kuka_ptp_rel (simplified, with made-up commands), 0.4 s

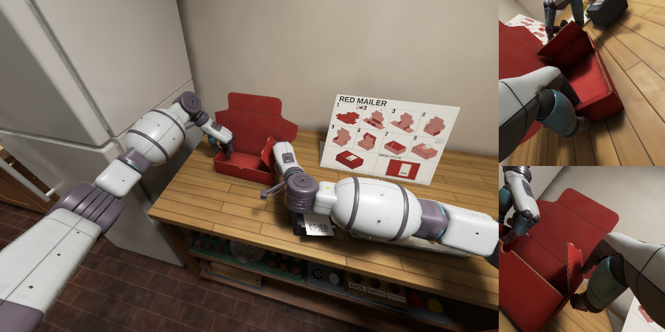R joints 74 49 -79 120 -22 -69 86, 743 -131 95, 69 -5 -73, 73 8 68, 31, tips 21 23 154, 21 93 155, 8 54 93. L joints 78 22 -44 65 83 -85 -76, 835 90 41, 11 -4 -99, 19 98 -1, 0, tips 21 -45 153, 25 -68 152, 9 -56 75. Torso joints 486. Base. Head -2 44. Camera 191 -3 594, 71 -2 -70, -3 -100 0

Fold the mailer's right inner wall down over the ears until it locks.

R: PTP_REL {A1 8.10, A2 1.46, A3 -3.30, A4 -1.62, A5 19.09, A6 9.38, A7 -13.55}
R: GRIP(30.4)
L: PTP_REL {A1 0.01, A2 -0.04, A3 -0.01, A4 -0.20, A5 0.04, A6 0.01, A7 -0.14}
